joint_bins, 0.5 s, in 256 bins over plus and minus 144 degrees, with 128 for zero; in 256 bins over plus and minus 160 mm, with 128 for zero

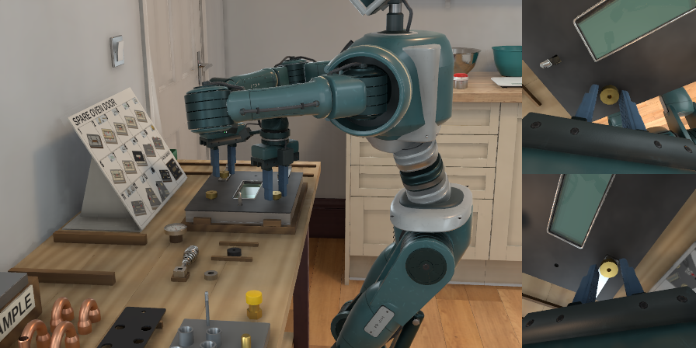R joints 81 14 -87 88 -99 90 -69, 457 -1 75, 1 0 -100, 60 80 1, 34. L joints 89 40 -102 138 79 -83 71, 276 115 66, 1 0 -100, -47 -88 -1, 34. Torso joints 393. Base. Camera -225 1559 558, 33 -90 -28, -94 -34 -2

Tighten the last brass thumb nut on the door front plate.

130 128 126 128 130 126 72 79 125 128 131 128 128 126 183 80 127 128 128 128
